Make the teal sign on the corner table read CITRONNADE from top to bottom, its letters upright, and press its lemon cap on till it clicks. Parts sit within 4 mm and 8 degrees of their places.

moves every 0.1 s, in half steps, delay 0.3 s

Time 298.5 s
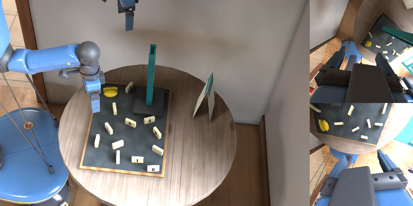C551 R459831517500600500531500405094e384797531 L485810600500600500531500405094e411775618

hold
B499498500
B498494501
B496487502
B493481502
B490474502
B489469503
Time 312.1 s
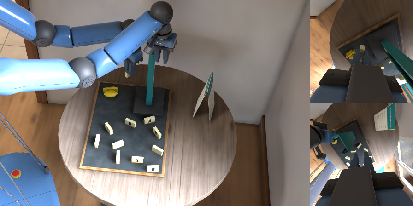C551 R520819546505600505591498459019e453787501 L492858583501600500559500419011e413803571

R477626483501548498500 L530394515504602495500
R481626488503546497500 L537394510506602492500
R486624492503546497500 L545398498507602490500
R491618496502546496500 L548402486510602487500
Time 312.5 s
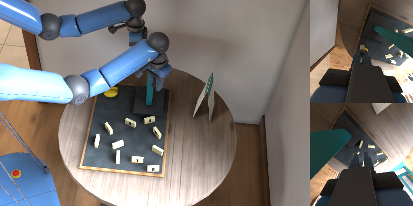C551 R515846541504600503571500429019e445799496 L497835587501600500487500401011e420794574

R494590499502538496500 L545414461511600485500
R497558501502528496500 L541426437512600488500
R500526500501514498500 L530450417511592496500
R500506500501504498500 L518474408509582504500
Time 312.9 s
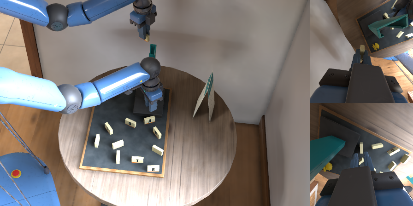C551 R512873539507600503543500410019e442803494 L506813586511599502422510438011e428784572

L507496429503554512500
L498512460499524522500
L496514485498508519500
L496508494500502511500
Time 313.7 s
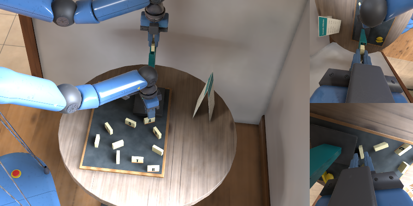C551 R512878539508600503534500406019e442803495 L512806564500600500400500505011e435771563

R500502500 L500500500
R500518500 L500506500
R498540499 L500514500
R498542499 L500522500
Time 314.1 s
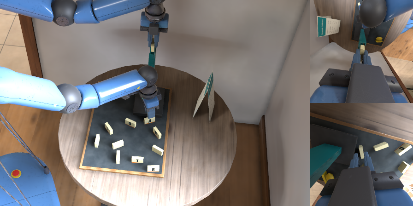C551 R512878539508600503534500406019e442803495 L512807564500600500400500505011e435771563

R500530500500500500481 L500526500500500500517
R500514500 L500518500
R498506499
hold
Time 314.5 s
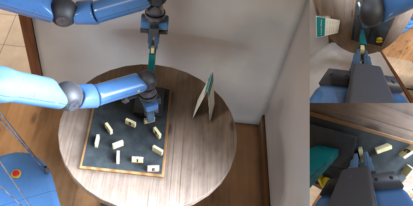C551 R512886539508600503534500406019e445799497 L512810564500600500400500506011e434772563

R500502500
R500488500 L499488502501500487500
R500472500 L496474505501498472500
R501452498500502500500 L482476512500496465500
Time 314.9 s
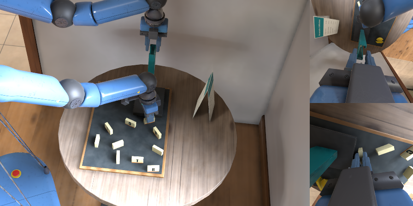C551 R512886539508600503534500406011e444799497 L512812564500600500400500506028e434773563

R506430492500508500500 L454498519501494468500
R510416487500512500500 L432520527501494472500
R517404481500528500500 L420538533501492478500
R525392474499556502500 L410558537499488488500
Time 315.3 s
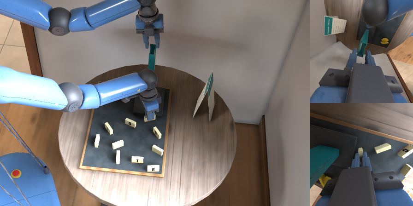C551 R512879539508600503533500405011e442803494 L509808566520598501402520504028e424790563

R529382473499576502500 L403574538497486497500
R529378478500584500500 L403582538498486505500
R526376490501586498500 L403586536497486512500
R521374503504586495500 L404590535497486516500
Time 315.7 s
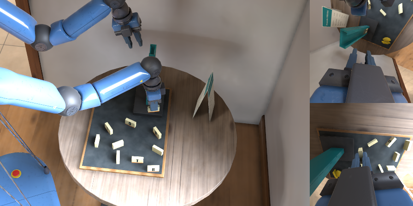C551 R517857534509600501502500400011e444802493 L491818573533594503406533496028e404811566

R513376521511586490500 L405592533498488519500
R506382542518586484500 L408594532497488523500
R495394566524586484500 L410592531496486524500
R482408586530586487500 L416590529494486524500
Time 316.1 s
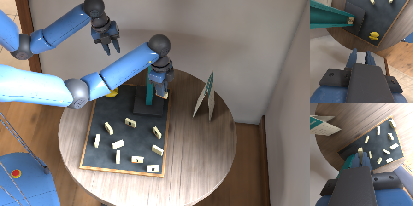C551 R522829533511599497441504419011e450794497 L470837581525597504404525486028e385821567

R470432598526582496500 L431576522495488522500
R461458603518574508500 L452554514496492518500
R463484584505554519500 L474530508497494512500
R476504546488526527500
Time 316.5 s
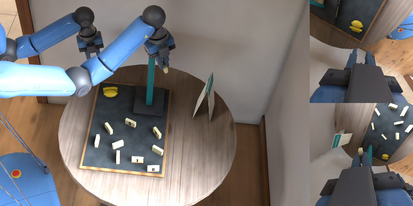C551 R520808549522597505406523473011e450787506 L451857587507600501403507476028e373826567

R484512517481510529500
R489510506484504521500 L501498498
R492506503491500511500
hold
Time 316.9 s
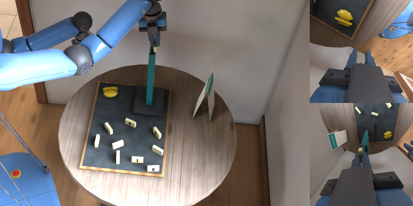C551 R513805564507600497400507505011e452771516 L446863588500600500404500472028e372826567

R498498499500500500500
hold
hold
hold
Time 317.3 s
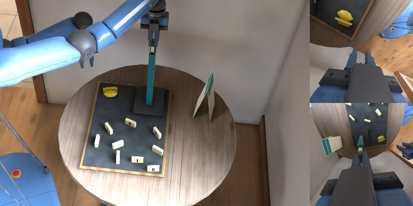C551 R511806564500600491400500506011e453765518 L446863588500600500404500472028e372826567

R500502500
R500508500
R501516498
R501522498
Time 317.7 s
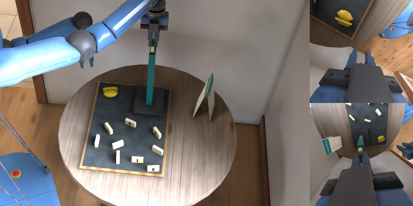C551 R512807564500600491400500506011e453765518 L446863588500600500404500472028e372826567

R500524500500500500517
R501518498
hold
hold
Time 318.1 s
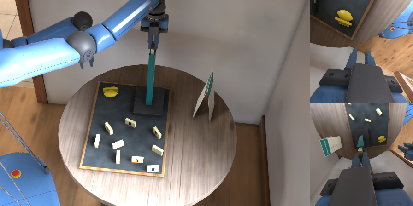C551 R512810564500600491400500506011e453767517 L446863588500600500404500472028e372826567

hold
R500498500
R500496500501500498500
R509482495506500492500
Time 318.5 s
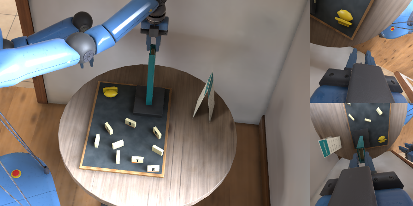C551 R512812564499600491400500506028e453767517 L446863588500600500404500472028e372826567

R519470482512502488500 L502500496500502500500
R537482444514508484500 L509502480500510500500
R553504408514514484500 L519506456500522500500
R551526387509516489500 L533510425500536500500
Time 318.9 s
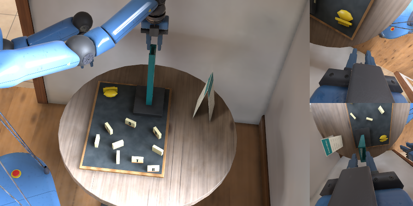C551 R514808562505600496400505507028e453772515 L446863588500600500404500473028e372826567

R540540382505516493500 L544512399500546500500
R527552383503516499500 L549512388500552500500
R513558386502516501500 L550510386500552500500
R498562390500516500500 L550508386500552500500
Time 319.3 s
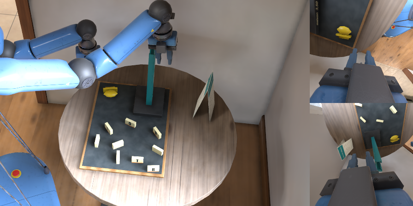C551 R525814537514599502403513520028e454786500 L455865570500600500400500503028e376825564

R488566392499516502500 L548508386498552499500
R478570395499516506500 L548508386498552499500
R471572396499516508500 L550508386499554497500
R463574399499516508500 L551512387499554497500
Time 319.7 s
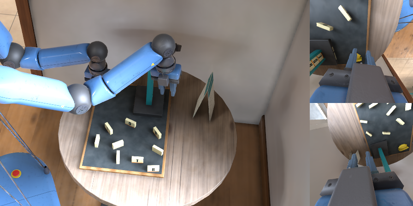C551 R525826516513599502405512530028e450800486 L464867548499600500407499537028e386821557

R455574404498516510500 L549516388498552499500
R446574409498518510500 L546524394498552499500
R442574413500518511500 L544532404498550499500
R439572421500516509500 L529534434499540497500
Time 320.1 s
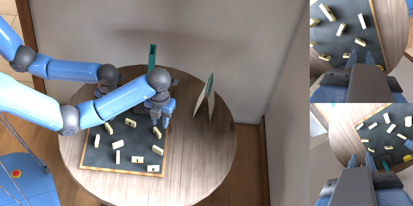C551 R518843493507600500409506541028e441811474 L475870523500600500429499570028e399813546

R439568430500516504500 L514530467499528497500
R451550452501512503500 L506518492498514499500
R466530472499508502500 L502504501
R484512486
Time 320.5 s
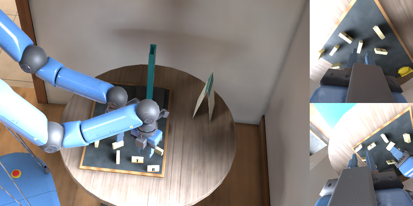C551 R505859475501600500415501553028e427820465 L482878508500600500454500589028e409803537

hold
R500500500500500500500
hold
L500504500
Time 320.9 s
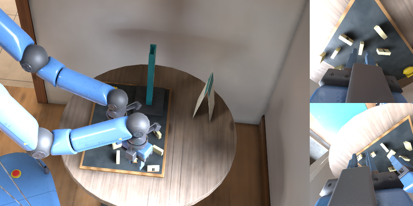C551 R500863472500600500417500556028e423822464 L482878509500600500455500589028e409803537

L500522500
L500540500502502501500
L501540498
L501528498501500498472
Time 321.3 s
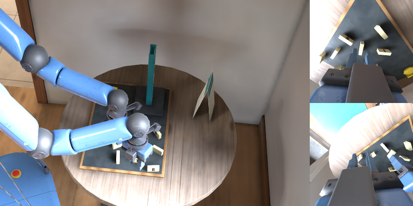C551 R500863471500600500417500556028e423822464 L482880508500600500455500589028e410802537

L500514500
hold
hold
hold
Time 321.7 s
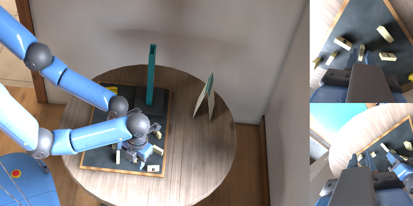C551 R500863471500600500417500556028e423822464 L482887508500600501456500590018e413798536

hold
R503500503500498500500 L500496500
R515504515500488500500 L500478500
R530508531500476500500 L499454502
R548512556501462498500 L496428518499496502500
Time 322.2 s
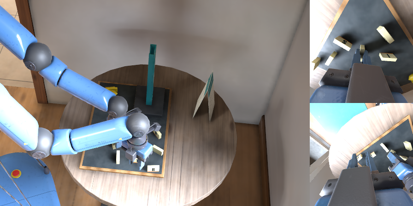C551 R500863472500600500417500556028e423822464 L482887508500600500456500590011e413799536

R561516575502450496500 L496408535499492502500
R565516592502442496500 L494402554500482500500
R557514604502440496500 L496402570500472500500
R545516611502438495500 L498404580499464497500
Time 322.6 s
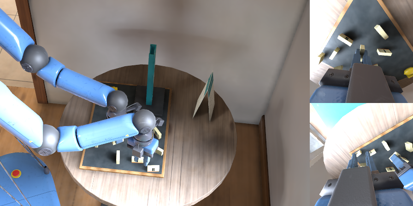C551 R508865481501600500407501536028e432817468 L482875511500600500454500589011e407806540

R532518617501438494500 L503404584498460495500
R516524614501438494500 L507406584496460489500
R502532606501440494500 L516406583495460482500
R496536575501450494500 L523406582493460475500
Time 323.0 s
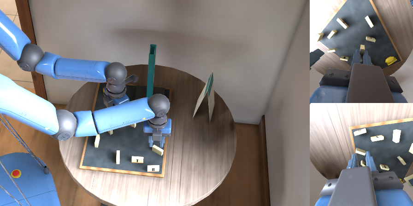C551 R520869503503600502400503491028e443808479 L481854526503600499435502576011e403810548

R496532540500464496500 L530406581493460471500
R498522514501480498500 L538406578492462473500
L546406575493462477500
R500500500 L558410567492462483500
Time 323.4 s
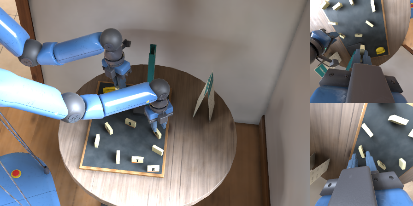C551 R520876523505600503412506452028e446803488 L485833544519598497417518553011e403811555

L570414559491462490500
L575434544493466506500
L575456524494472519500
L563474510494480528500
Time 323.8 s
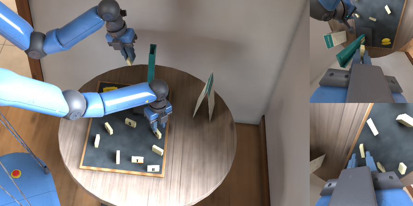C551 R520878524506600504415507448028e446802488 L496813560534594499409533526011e413803561

L537494501497490536500
L515510496498496539500
L504512495501498529500
L502506496500500515500
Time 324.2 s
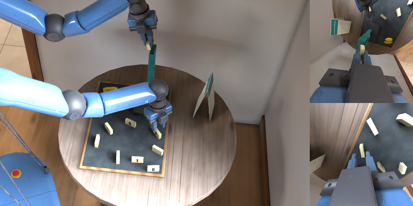C551 R520878524506600504415507448028e446802488 L511804565518598500402518507011e430781563

hold
hold
hold
hold
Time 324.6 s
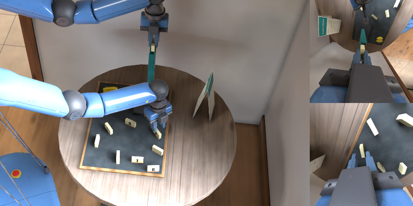C551 R520878524506600504415507448028e446802488 L512806564500600500400500506011e435770563

R500524500500498500500 L497510501
R500544500 L499518502
R498542499 L499524502
R500528500501500498472 L500524500500500500517
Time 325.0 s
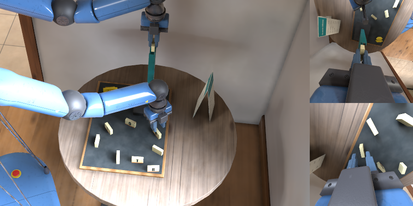C551 R520879524506600504415507448028e447802488 L512807564500600500400500506011e435771563

L500516500
R500502500500500500500
hold
hold
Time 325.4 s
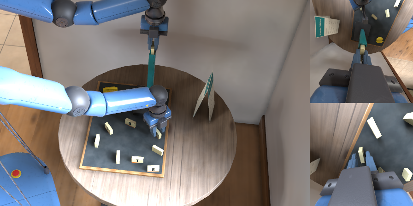C551 R520887524506600504415507447028e449799489 L512812565500600500400500506012e434772563

hold
R500498500 L500498500501500498500
R500482500 L497486501500498485500
R500466500 L494474504499496471500
